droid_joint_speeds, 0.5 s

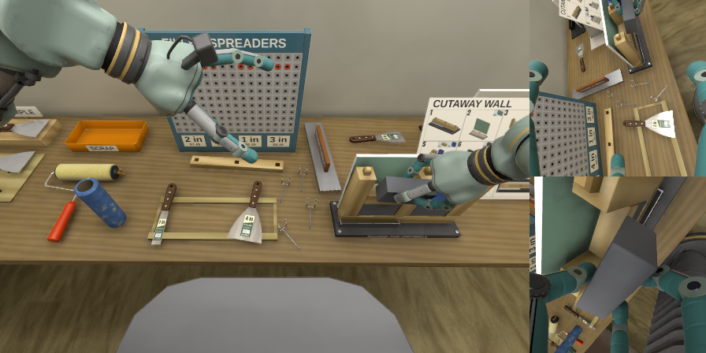R joints 68 79 -70 132 100 -80 -99, 413 -309 244, 34 25 -91, -94 12 -32, 42, tips 0 -33 147, 22 16 145, -22 16 145. L joints 78 41 -49 128 -114 89 -111, 424 38 440, 22 -71 -67, -97 -20 -10, 142, tips 0 82 147, 71 -41 147, -71 -41 147. Torso joints 462. Base. Head 0 52. Camera 101 -1 691, 62 0 -78, 0 -100 0

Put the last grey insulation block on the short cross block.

[0.07, -0.03, -0.09, -0.02, -0.02, 0.02, 0.01, 0.81, 0.000, 0.000, 0.000, 0.000, 0.000, 0.000, 0.000, 0.000, 0.000, 0.00, 0.00, 0.00, 0.00, 0.00, 0.00, 0.00, 0.00, 0.000, 0.000, 0.000, 0.000, 0.000, 0.000, 0.000, 0.000, 0.000, 0.000, 0.000, 0.000, 0.000, 0.00, 0.00]
